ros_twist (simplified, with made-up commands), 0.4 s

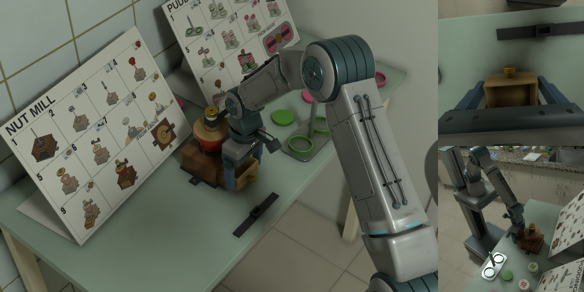R 592 -150 40, 0 0 -100, -16 99 0, 96. Camera -113 550 1095, 54 -47 -70, -67 -74 -1

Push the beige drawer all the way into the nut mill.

twist: {linear: {x: -0.039, y: -0.008, z: -0.006}, angular: {x: 0.07, y: -0.46, z: 0.00}}
gripper: {position: 0.096}
